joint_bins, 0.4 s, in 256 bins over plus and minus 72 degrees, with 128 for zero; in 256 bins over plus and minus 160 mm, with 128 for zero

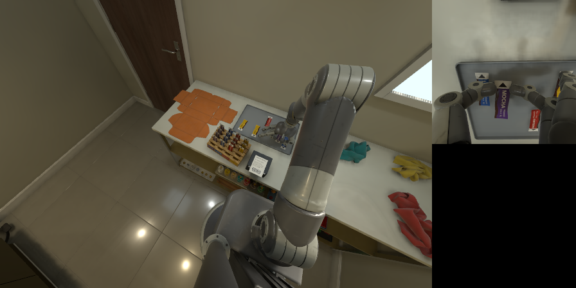R joints -10 46 -10 101 3 39 -101, 614 18 848, 0 0 -100, 13 99 0, 23, tips 0 -26 158, 30 113 166, 0 20 160, -30 113 166. Torso joints 806. Base. Camera 1 184 1658, 45 21 -87, 41 -91 0

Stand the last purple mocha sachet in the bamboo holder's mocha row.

118 104 122 136 116 140 124 32 128 128 128 128 128 128 128 128 128 128 128 128 128 128 128 128
